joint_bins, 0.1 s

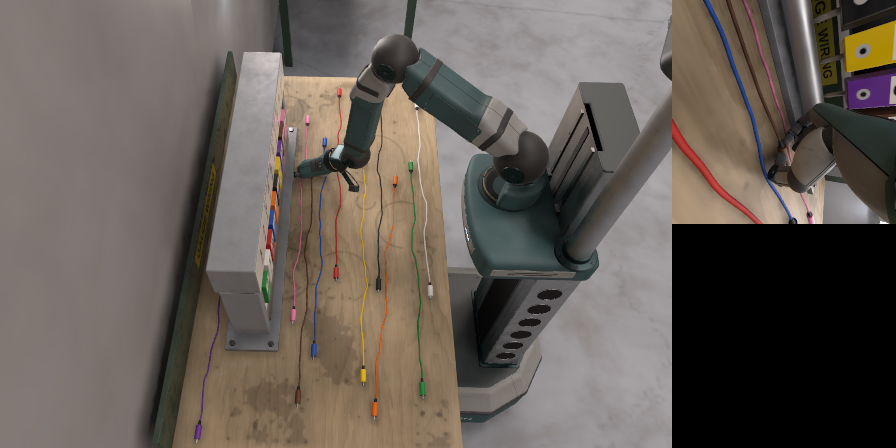R joints 25 58 115 -40 -45, 536 -241 0, 8 -51 -86, 99 16 0, 6, tips 18 31 106, 18 61 108, 6 44 74. Torso joints 703. Base. Camera 433 794 1340, 2 -54 -84, -100 -3 0

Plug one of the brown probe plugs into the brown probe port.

128 128 128 128 128 3 128 129 128 128 127 128 128 128 128 128 128 128 128
